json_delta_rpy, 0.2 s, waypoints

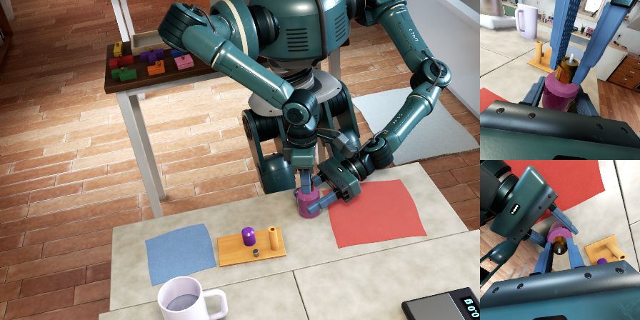R 464 -225 88, 0 0 -100, 86 -51 0, 27. L 465 -232 38, 3 -97 -26, -100 -3 0, 54. Base. Camera 1345 -633 904, -77 23 -60, 37 92 -13

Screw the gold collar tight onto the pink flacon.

{"right": {"position": {"x": 0.1, "y": 1.0, "z": 0.0}, "grip": 0.34}, "left": {"position": {"x": 0.6, "y": -0.2, "z": -0.1}, "rotation": {"roll": 0.0, "pitch": 0.1, "yaw": 0.1}, "grip": 0.40}, "base": {"forward": 0.0, "left": 0.3, "turn_left": 0.0}}
